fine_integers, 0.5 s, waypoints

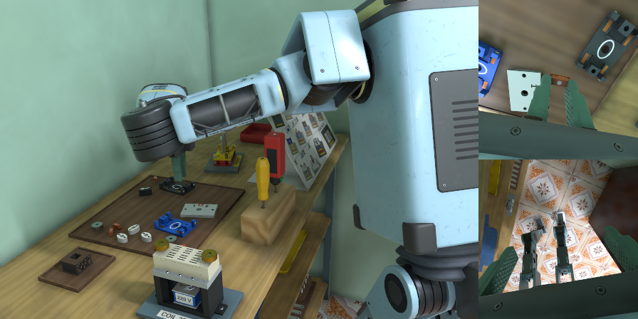R 330 -157 301, 0 0 -100, 0 -100 0, 110. L 331 534 88, 0 1 -100, 90 -43 0, 19. Base. Camera -723 545 572, 91 -15 -39, -18 -98 -4
33034,-15671,30057,31415,5,68,11000,33085,53377,8755,-26482,-16751,-70,1914,0,0,0

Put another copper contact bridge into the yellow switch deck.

33001,-15684,30061,31421,5,70,11000,43333,46834,11818,-30243,-8178,-109,1600,3,-4,2
